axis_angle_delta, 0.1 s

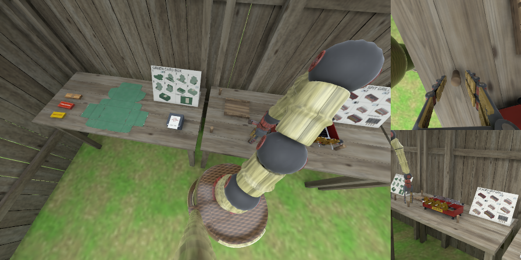R 343 -299 64, 0 0 -100, 81 -59 0, 52. Base. Camera 39 175 919, 46 -9 -88, -18 -98 0

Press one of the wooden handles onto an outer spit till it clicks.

position: 0.0 0.0 0.0; gripper: 1.2
base: 0.0 0.0 0.0
